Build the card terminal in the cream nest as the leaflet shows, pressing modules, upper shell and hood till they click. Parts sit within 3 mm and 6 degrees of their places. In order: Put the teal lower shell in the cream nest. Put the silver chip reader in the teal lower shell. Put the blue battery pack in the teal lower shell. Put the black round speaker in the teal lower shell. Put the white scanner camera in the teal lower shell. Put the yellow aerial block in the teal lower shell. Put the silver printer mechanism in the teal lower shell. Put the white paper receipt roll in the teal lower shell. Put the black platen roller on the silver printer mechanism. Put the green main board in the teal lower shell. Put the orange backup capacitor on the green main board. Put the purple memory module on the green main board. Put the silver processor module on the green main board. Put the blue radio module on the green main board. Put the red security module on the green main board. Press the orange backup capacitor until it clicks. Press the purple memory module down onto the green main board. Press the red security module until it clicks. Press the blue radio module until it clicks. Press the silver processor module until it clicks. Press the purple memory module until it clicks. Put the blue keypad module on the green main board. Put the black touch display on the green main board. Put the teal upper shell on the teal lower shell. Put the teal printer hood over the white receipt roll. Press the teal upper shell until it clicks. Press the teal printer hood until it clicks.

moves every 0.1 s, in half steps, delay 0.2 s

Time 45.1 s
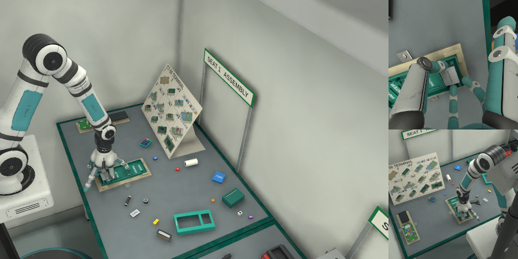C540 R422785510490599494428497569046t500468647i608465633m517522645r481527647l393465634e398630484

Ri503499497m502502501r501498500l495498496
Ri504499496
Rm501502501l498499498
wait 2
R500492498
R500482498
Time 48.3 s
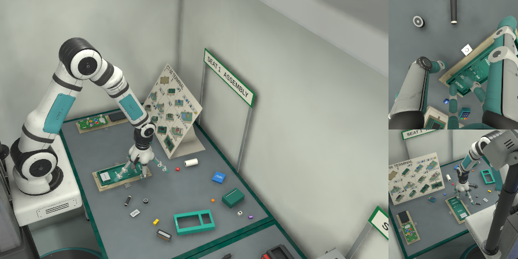C540 R461779513490600499462497593047t500468647i609465633m518525647r481526647l388463630e423630481

hold
hold
hold
hold
hold
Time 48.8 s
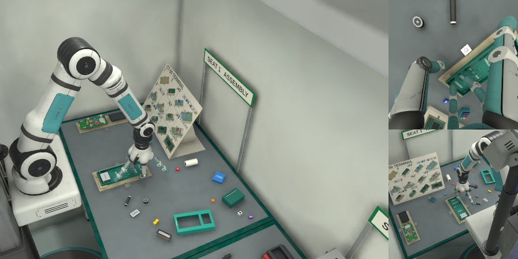C540 R460779513491600499462497593047t500468647i609465633m518525647r481526647l388463630e424630481

R512498500500510500500
R530498500500524498500t500496500m503503500r498503500
R556500501500542498500t500493500m505506500r496506500
R576500504500560498500t500491500m505507500r495507500
R590500504500572498500t500494500
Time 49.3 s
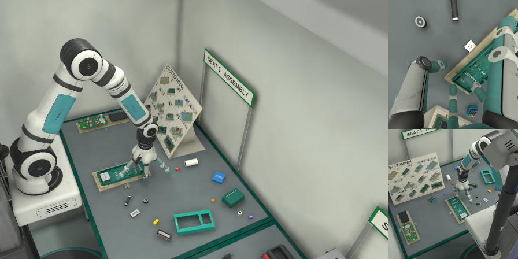C540 R465779513491600500474498597051t500466647i609465633m520527647r480527647l388463630e426630481

R596500505499576496500m502503500
R598500505499578496500
R598498507498578498500
R600498507498578498500
R600500507497578496500
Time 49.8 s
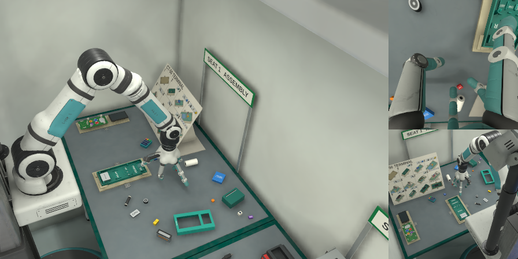C540 R491779516495600504543499590066t500459647i609465633m524533647r476533647l388463630e436637481

R598500507496578497500
R598500507496578497500
R600500505498578498500
R598500507498578498500r500500499
R596500507496576499500
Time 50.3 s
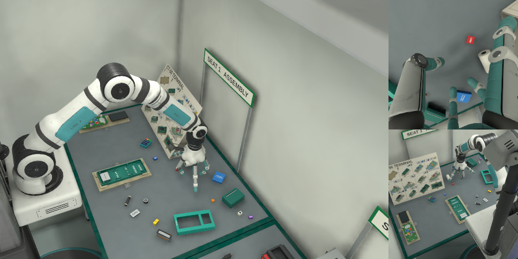C540 R519780519499600503593500537066t500459647i609465633m524533647r476533647l388463630e448649483

R594502506496574499500
R582506505498564500500
R564510504500552498500
R542512502500534498500
R522512501500518498500
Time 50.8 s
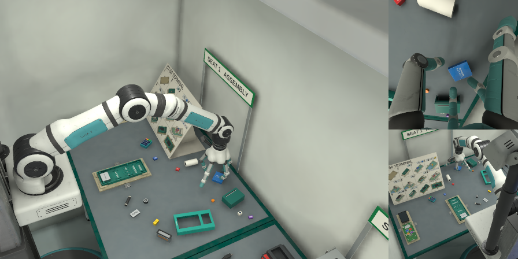C540 R544781521499600500596501471066t500459647i609465633m524533647r476533646l388463630e460669484

R508506499
hold
R500498498500500500500
R498498500
hold
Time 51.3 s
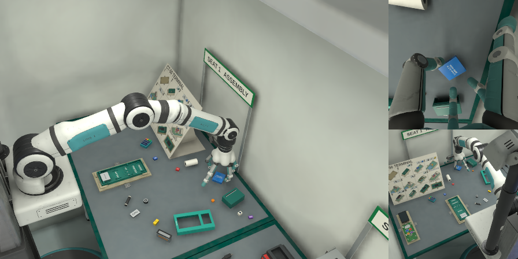C540 R549784521500600500591500460066t500459647i609465633m524533647r476533646l388463630e463677485

hold
hold
R501510496500500498500
R501520494
R499522494
R498516498
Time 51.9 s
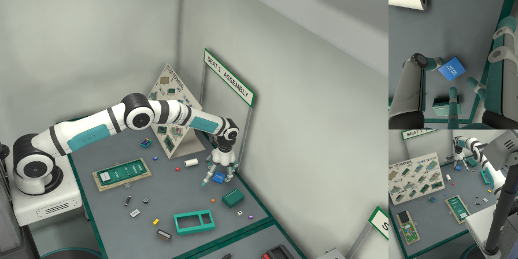C540 R549785521500600500591500459066t500459647i609465633m524533647r476533646l388463630e464678485

R498512498
R498508498
hold
hold
hold
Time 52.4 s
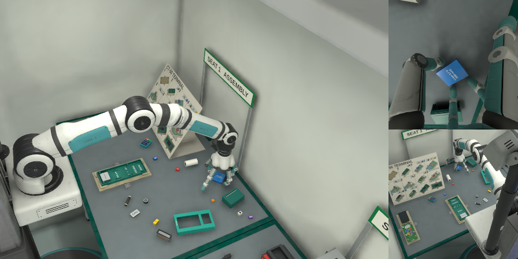C540 R549789521500600500591500459066t500459647i609465633m524533647r476533646l388463630e464681485

hold
R498498500
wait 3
Rt500504500m498497500r502498500
Rt500507500m496494500r504495500
Rt500510500m494491500r506492500
Rt500511500m493491500r506491500
Rt500503499m498498499r501499500
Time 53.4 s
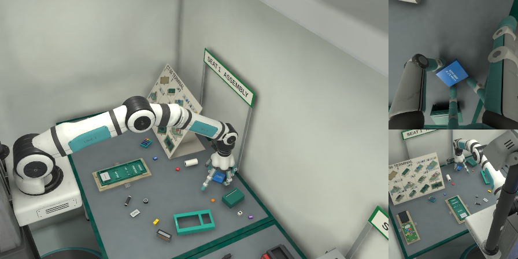C540 R549790521500600500591500459060t500462647i609465633m523531647r478531646l388463630e464681485

Rt500504498i501499499m498497498r501498499l502501501
R498500498t500505497i497501502m498496497r502497498l506502505
Rt500508498i494502504m497494498r503495498l507503506
Ri494502505l506502505
Ri497501503l503501502
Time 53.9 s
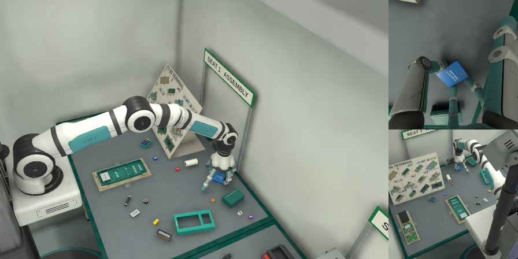C540 R549790521500600500591500459049t500468647i609465633m519526647r481527646l390464632e464681485

Rt500507497i499500501l502500501
hold
Ri498500501l503501502
Ri499500501l504502503
hold
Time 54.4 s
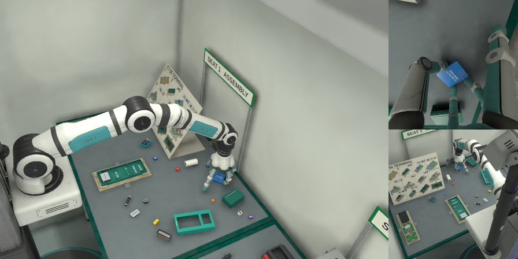C540 R549790521500600500591500459048t500469647i601467639m518526647r482527646l400467640e464681485

Ri498501501m498494498l502501501
Ri499501501
R498496500
R498490500i498501501r502495499l502500501
R496478497502498500500i501500499l503501501
R480470497502488500500
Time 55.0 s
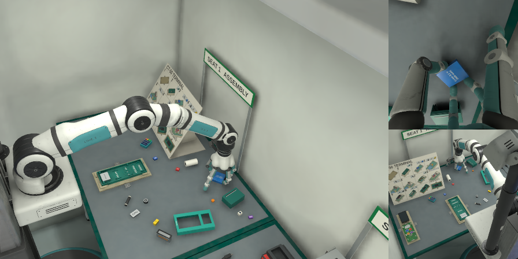C540 R549790521500600500591500459048t500469646i599468641m519526647r482527646l404469642e464681485

R452464498500472500500i498500501r501494498l503501501
R424466498500454500500i496501502l504501502
R404474497500440500500
R394486496500434500500i497501502
R390490496500432500500i497501502m498494498r502495498
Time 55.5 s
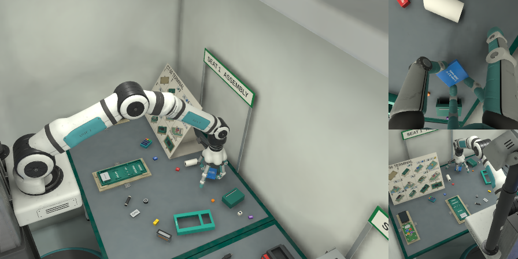C540 R536782521500600501599500485048t500468646i596469642m519526647r481526646l409471644e459667484

R390492496500432502500
R389494498498432502500i499500500
R389494498498432502500
R390494496500432502500
R390494496500432502500i498501501m499494498
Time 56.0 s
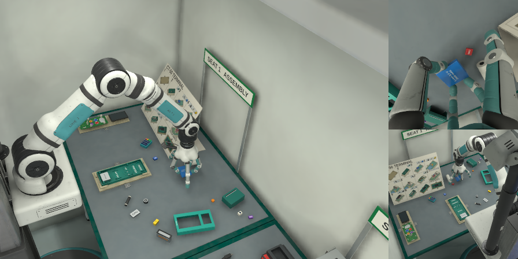C540 R509780520501600500591499542048t500468647i592470644m519526647r481526646l411471645e445646484

R390494496500434502500
R390492496500434502500
R392492496500432500500
R391494498500432500500
R389494498500432502500
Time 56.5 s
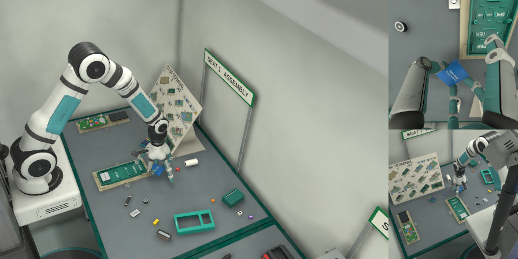C540 R479779519500600500547500589048t500468647i591471645m519526647r482526646l411471645e430634484

R392494496500432502500
R394496496502434502500
R402500495502440502500
R416504497500448500500
R440508498500462500500
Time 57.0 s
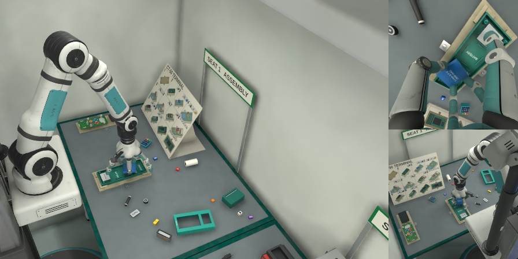C540 R449778519500600500483500599048t500468647i591471645m519526647r482526646l411471645e415626483

R464512497500478502500
R482510498500490502500
hold
hold
hold
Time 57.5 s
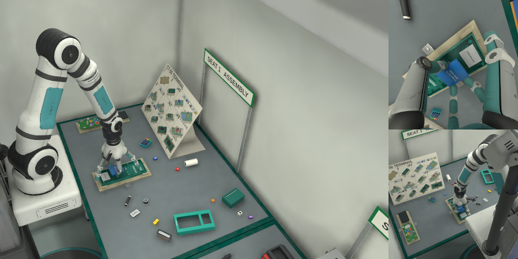C540 R434780518500600500453500588048t500468647i591471645m519526647r482526646l411471645e409625484

hold
hold
R500500498i499500500r500494498
hold
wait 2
R501500496502500500500
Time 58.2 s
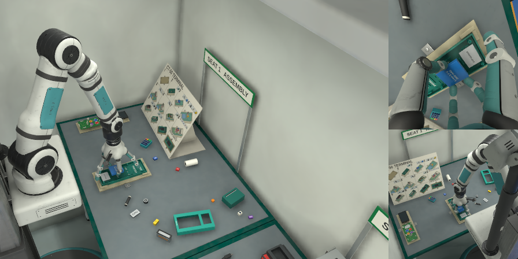C540 R434781518500600500453500589048t500468647i590471645m519525646r481526646l411471645e410625485

R503504494
R501506496
R498504498
R498508498
R501512496
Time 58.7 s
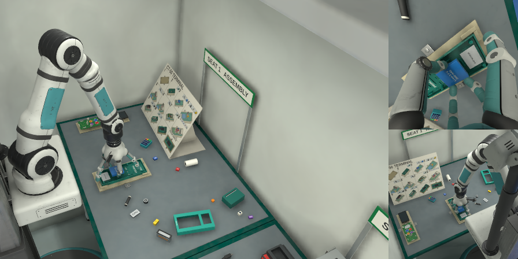C540 R434782518500600501454499589048t500468647i590471645m519525646r481526646l411471645e411626485

R500514498
R500512498
R498510498
R498506498
R500502498
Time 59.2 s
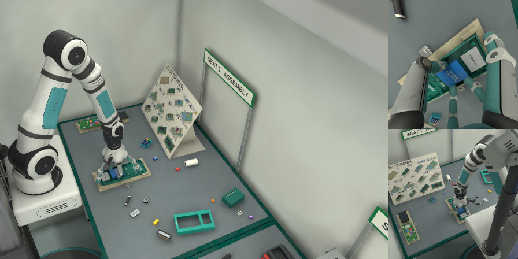C540 R434786518500600500454499589048t500468647i590471645m519525646r481526646l411471645e413628488

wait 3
Rt500504498m500497499r501498499
Rt500501500m499500500r500499500
Rt500499500m500501500r499500500
Rr499500500
R498492498m501500500
R498480498
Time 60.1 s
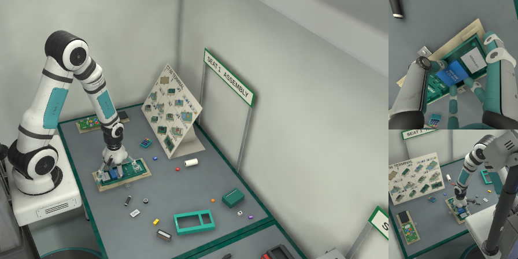C540 R434786518500600500454499589049t500467647i590471645m519526647r481526646l411471645e413628489

R500466498
R500452498i511496494l488496494
R498450498i513496492m500501500l485495491
R499462496i513496492r500501500l487496492
R498478498i512496491l494498495
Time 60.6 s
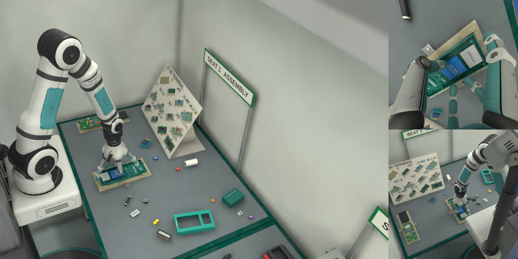C540 R435780518500600501454499589050t500466647i592470644m519526647r480526646l408470644e409624483

R500490498i510497493l488496490
Ri508497493
Rl491497493
hold
Rt500497501m502502501r498502502
